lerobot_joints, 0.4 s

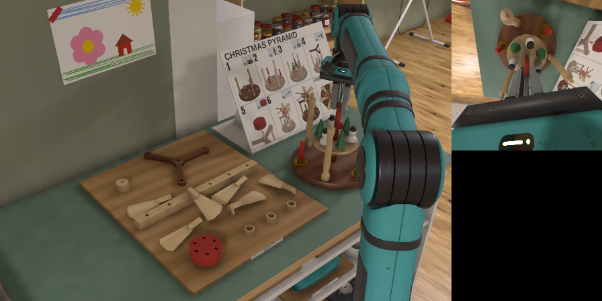R joints 62 6 84 0 90 24, 370 -579 194, 0 0 -100, 100 8 0, 13. Camera -6 620 848, 43 -72 -55, -86 -52 0
{"j1.pos": 61.9, "j2.pos": 5.7, "j3.pos": 84.5, "j4.pos": 0.0, "j5.pos": 89.6, "j6.pos": 23.6, "grip.pos": 12}

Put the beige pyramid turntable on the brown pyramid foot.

{"j1.pos": 61.8, "j2.pos": 5.7, "j3.pos": 85.1, "j4.pos": 0.0, "j5.pos": 89.0, "j6.pos": 23.6, "grip.pos": 0}
